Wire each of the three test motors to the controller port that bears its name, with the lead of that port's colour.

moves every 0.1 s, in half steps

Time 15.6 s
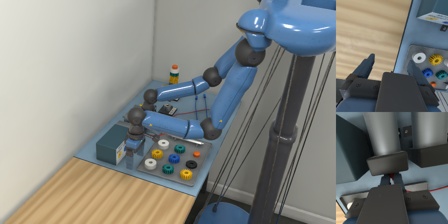C531 R482776655485599506536500593015e564695670 L479757572500600500536500593094e557713580

R493500505
R502500500
R504500500
hold
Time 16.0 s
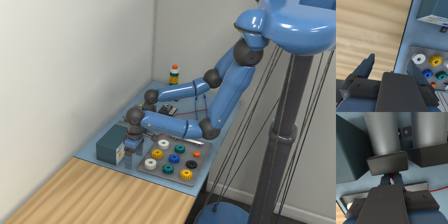C531 R482776655483598506536500593015e567697670 L478757573500600500536500593094e556713580

hold
R502500502500500500523
R500500502
hold
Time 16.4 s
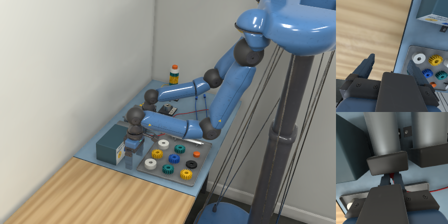C531 R482776655483598506536500593015e566697670 L478757572500600500536500593094e556713580

hold
hold
hold
hold
hold
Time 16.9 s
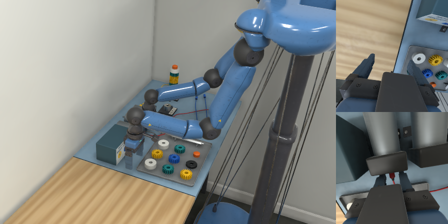C531 R482776655483598506536500593038e566697670 L478757573500600500536500593094e556713580

R504482499
R508464497
R517448494
R521440493
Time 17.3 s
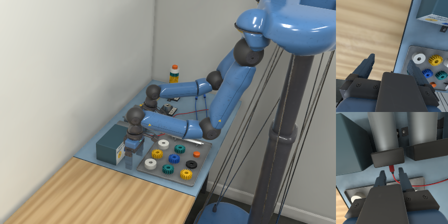C531 R484768654483598506536500593038e570700671 L478757572500600500536500593094e556713580

R521448493
R519466492
R511484495
R504496499
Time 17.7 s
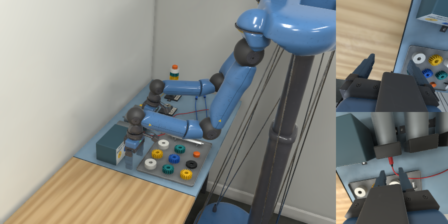C531 R487761653483598506536500593038e574703671 L478757572500600500536500593094e556713580

hold
hold
hold
B500506505
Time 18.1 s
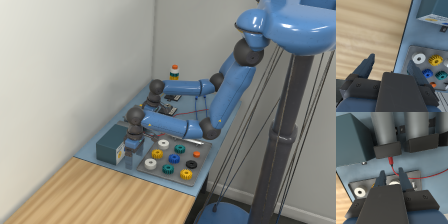C531 R487761653483598506536500593038e574703671 L478757572500600500536500593094e556713580

B499517514
B497529523
B496538530
B496543534
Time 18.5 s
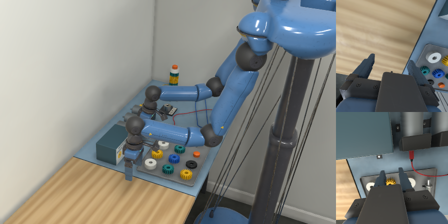C531 R482761631483598504529501596038e569703657 L479757549500600499528500596094e557713566

B497543535
B497539532
B497531526
B498520517
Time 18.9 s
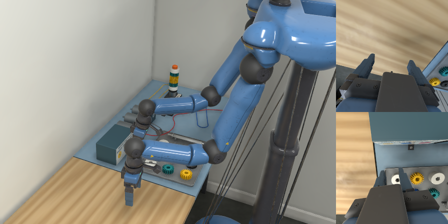C531 R478761600483598504520500598038e561703635 L482758519500600501520499598094e558713543

B499508508
hold
hold
hold
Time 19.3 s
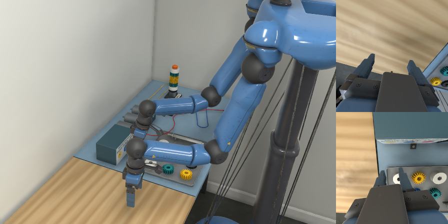C531 R478761601483598503519500598038e561703632 L483757519500600500519500598094e559713540

hold
hold
hold
hold
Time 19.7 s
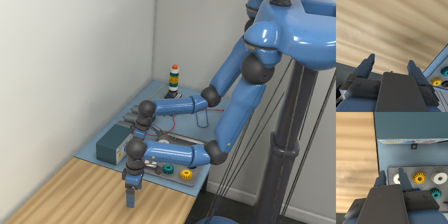C531 R478761599483598503519500598038e561703632 L483757518500600500519500598094e559713540

hold
hold
R512500521500508500500
R526500539500518500500
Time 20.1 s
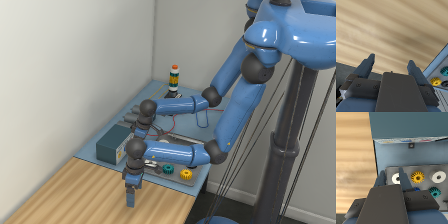C531 R480761603483598504523500597038e562703633 L483757519500600500519500598094e559713540

R538500554499528498500
R543498564499534498500
R546500569501538498500
R546500569501538498500
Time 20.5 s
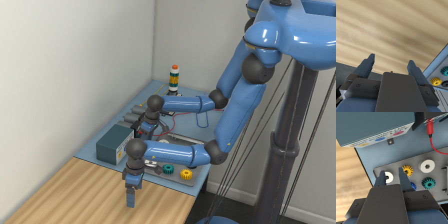C531 R489761617486599507548500588038e571709640 L483757519500600500519500598094e559713540

R546500569499538497500
R546500569499536497500
R546502567499536498500
R546500567501538498500
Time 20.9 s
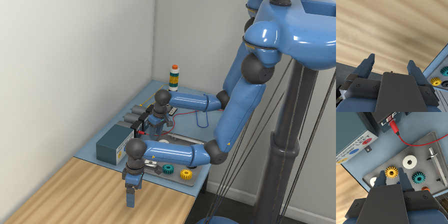C531 R498761630489599509568501574038e581713646 L483757519500600500519500598094e559713540

R546500567501538498500
R546500567499536497500
R544500568498536499500
R544500568498538499500
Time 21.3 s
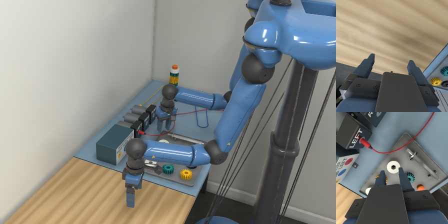C531 R510761647493599511588501548038e591715651 L483757519500600500519500598094e559713540

R546500567499538498500
R546500567501536498500
R546500567501536498500
R547500565498538499500
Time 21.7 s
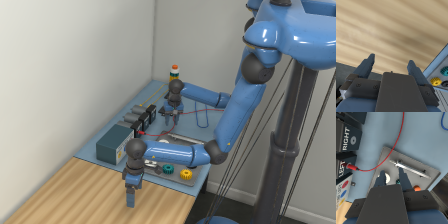C531 R520761661497599511598500521038e599716653 L483757519500600500519500598094e559713540

R548502563498538499500
R550502563500536500500
R550502561500536500500
R553502560498536499500
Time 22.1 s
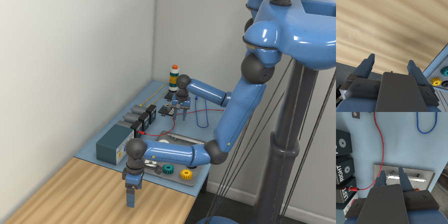C531 R531762675500600509600501493038e607716653 L483757519500600500519500598094e559713540

R553502560498538499500
R553502558500538500500
R556504557500536500500
R556504557498536499500
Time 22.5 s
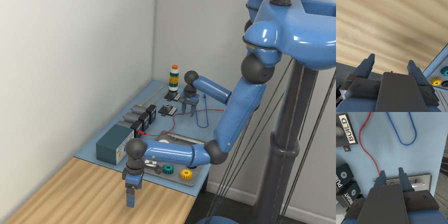C531 R543763688502600507594500465038e612716650 L483757519500600500519500598094e559713540

R558504556498536499500
R559504554500536500500
R559506552500538500500
R562506550500538500500
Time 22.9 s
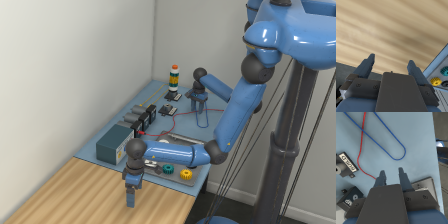C531 R554764698503600505582500443038e614716645 L483757519500600500519500598094e559713540

R562506550500536500500
R562508549499536502500
R557508545500534500500
R535504530500522500500
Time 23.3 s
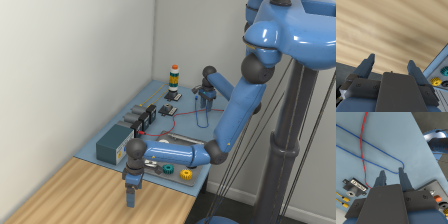C531 R569765710503600503562500421038e612716642 L483757519500600500519500598094e559713540

R511500512
hold
hold
hold
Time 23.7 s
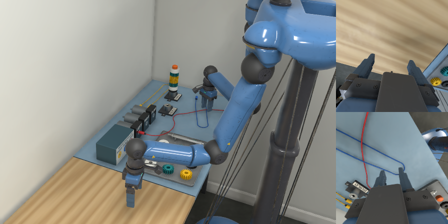C531 R569765710503600503561500421038e612716642 L483757519500600500519500598094e559713540

hold
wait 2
R509502519500502500500
R519504539500508500500
R533504548500518500500
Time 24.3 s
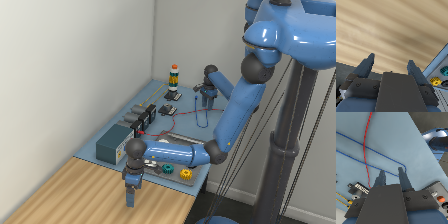C531 R571765713503600503560500420038e610716644 L483757519500600500519500598094e559713540

R544506547500528500500
R551506545499534502500
R554504542499534502500
R553504539500532500500
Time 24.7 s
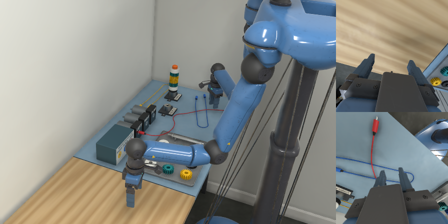C531 R582767724503600501538500408038e606716648 L483757519500600500519500598094e559713540

R553504537500532500500
R554506535499534502500
R556506536499534502500
R556506536500534500500
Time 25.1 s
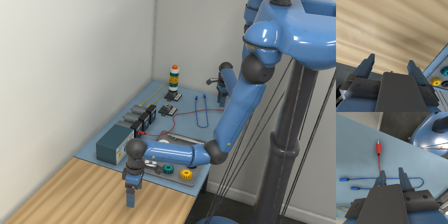C531 R594768733501600500514500401038e604716654 L483757519500600500519500598094e559713540

R556506536500532500500
R554508535500532500500
R553510533500532500500
R544514528502524501500
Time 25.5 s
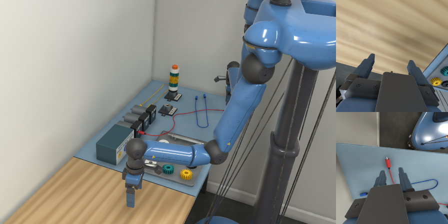C531 R606770740501600500488500401038e605716661 L483757519500600500519500598094e559713540

R531516520502516501500
R515512511500508500500
hold
R500498500
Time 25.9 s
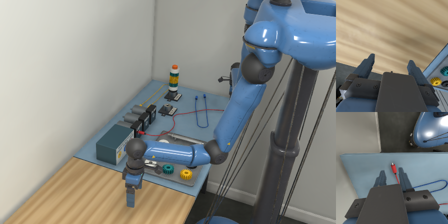C531 R610773743500600500481500402038e605716664 L483757519500600500519500598094e559713540

hold
R498502499
R488520498500494500500
R478538497500490500500
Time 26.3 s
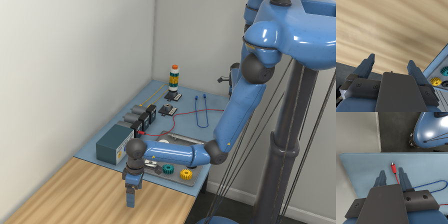C531 R609774743500600500483500401038e605716663 L483757519500600500519500598094e559713540

R480548496500490500500
R486548498502492501500
R494540500
R498528499
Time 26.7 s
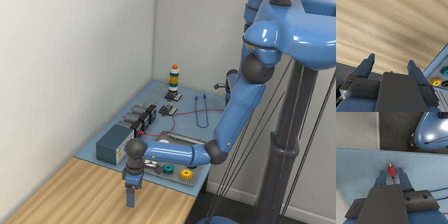C531 R606785743500600500488500401038e605716663 L483757519500600500519500598094e559713540

R500514500
hold
hold
R501498498500500500462
hold
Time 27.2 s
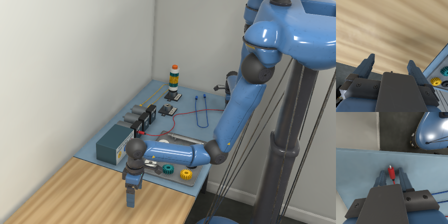C531 R606786742500600500488500401038e605716663 L483757519500600500519500598094e559713540

R500500500
hold
hold
hold
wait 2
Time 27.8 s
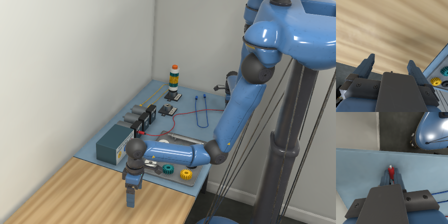C531 R606786742500600500488500401014e605716663 L483757519500600500519500598094e559713540

R498474499500498500500
R493446496500494500500
R479432487498484501500
R465428479498472501500
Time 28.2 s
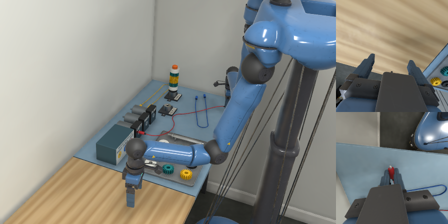C531 R604777741500600500494500400014e604716661 L483757519500600500519500598094e559713540

R456430474500464500500
R451438470500462500500
R444446466498462499500
R440454465498464499500
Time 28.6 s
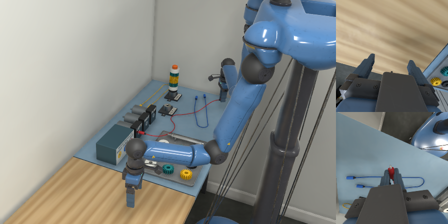C531 R593763735501600500522500403014e604716657 L483757519500600500519500598094e559713540

R436462462499464502500
R435470461499462502500
R431478460499462502500
R429484459498464501500
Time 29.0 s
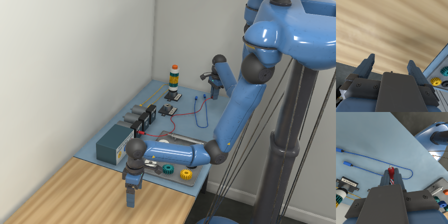C531 R578756726500600500549500413014e604716653 L483757519500600500519500598094e559713540

R429490459498464499500
R427494459500464500500
R428498455499464502500
R431500454499464502500
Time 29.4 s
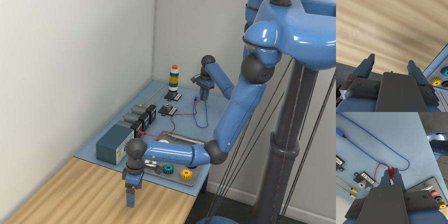C531 R564754718501600500569500427014e605716653 L483757519500600500519500598094e559713540

R433500452499464502500
R433500452499462502500
R434500448498462501500
R435500446498464499500
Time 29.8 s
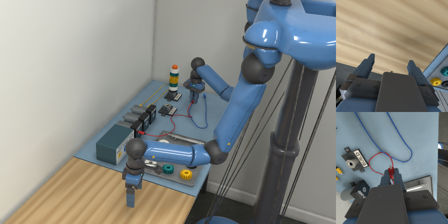C531 R547754706500600500588500453014e604716653 L483757519500600500519500598094e559713540

R435500445500464500500
R438500443499464502500
R440500442499464502500
R440500442498464501500
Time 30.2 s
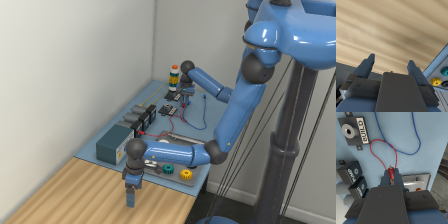C531 R534754693501600501598499479014e601716655 L483757519500600500519500598094e559713540

R440500442498464501500
R441498440500462500500
R442498438500462500500
R441500440498464501500
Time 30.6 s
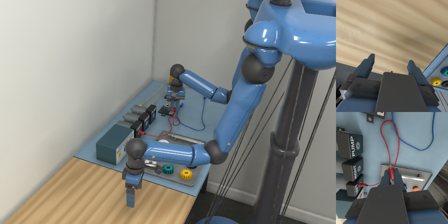C531 R522754681501600501600499504014e594716656 L483757519500600500519500598094e559713540

R443500441497464501500
R443498441500464500500
R444498439500464500500
R444500439499464502500
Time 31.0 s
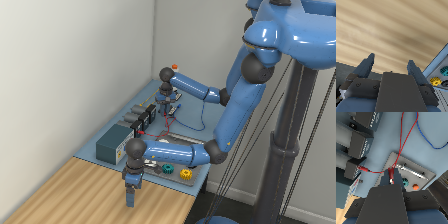C531 R508754666501600501594499535014e584714656 L483757519500600500519500598094e559713540

R443500441499464502500
R441498440498464499500
R442498438498462499500
R442498438499462502500
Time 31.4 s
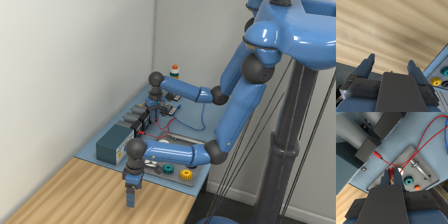C531 R495754653501600500580499560014e573711653 L483757519500600500519500598094e559713540

R444498439499464502500
R446500437500464500500
R453504435500464500500
R463514436498464499500
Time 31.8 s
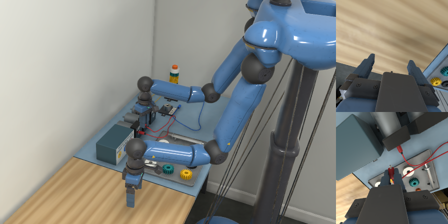C531 R484755641501600501563499578014e561705648 L483757519500600500519500598094e559713540

R475540452497464501500
R486564471499466502500
R493574487499474502500
R496570499499484502500
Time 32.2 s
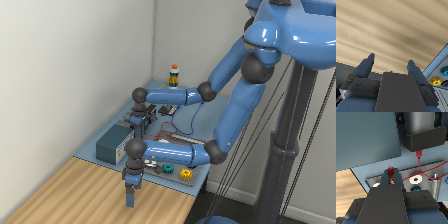C531 R479767631501600501539499592014e557703645 L483757519500600500519500598094e559713540

R497558501500492500500
R498542501
R498522501
hold
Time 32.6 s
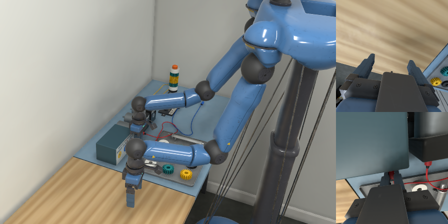C531 R478777631501600501536499593014e555701644 L483757519500600500519500598094e559713540

hold
R502498501
R500498500
R491498503499500502500
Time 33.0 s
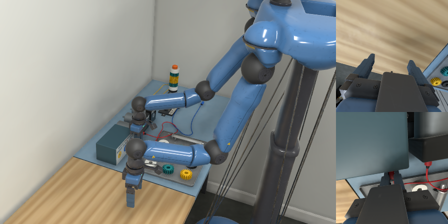C531 R478777631501600501536499593014e555701644 L483757519500600500519500598094e559713540

R479498506
R477500507498502501500
R476500509
R476498509
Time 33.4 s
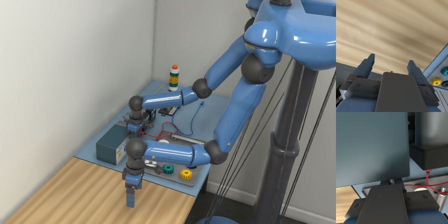C531 R474777632501600499536501593014e550698645 L483757518500600500519500598094e559713540

R473498513501500503500
R473498513
hold
R481498509
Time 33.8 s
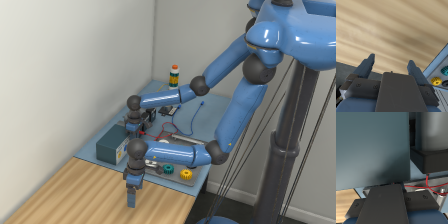C531 R473777633501600499536500593014e547696645 L484757518500600500519500598094e559713540

hold
R483498507
R492498504
R504498501
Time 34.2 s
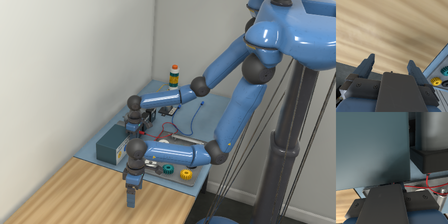C531 R473777633500600499536500593014e548697645 L483757518500600500519500598094e559713540

R504498499
hold
R504496501
hold
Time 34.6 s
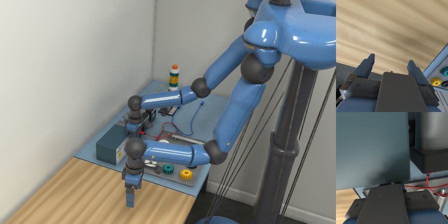C531 R473777633499600499536501593014e550698645 L483757519500600500519500598094e559713540

hold
R504496501500500500524
R502496501
hold
hold
